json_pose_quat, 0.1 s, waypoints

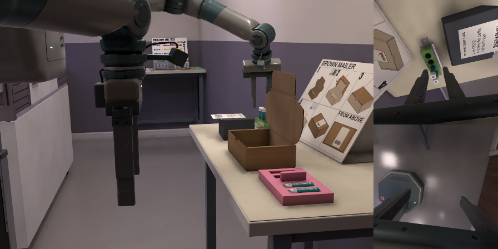R 322 -411 128, 0 0 -100, 0 -100 0, 128. L 743 428 113, 9 37 -93, -99 14 -4, 38. Base. Camera 375 -1050 350, 6 98 -20, 100 -7 -2
{"right": {"position": [0.322, -0.411, 0.128], "rotation": [0.001, -1.000, 0.000, 0.001], "gripper": 0.128}, "left": {"position": [0.743, 0.428, 0.113], "rotation": [0.160, -0.646, 0.739, 0.110], "gripper": 0.038}, "base": [0.000, 0.000, 0.000]}

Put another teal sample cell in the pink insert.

{"right": {"position": [0.322, -0.412, 0.127]}, "left": {"position": [0.758, 0.452, 0.078], "rotation": [0.169, -0.617, 0.757, 0.134]}}
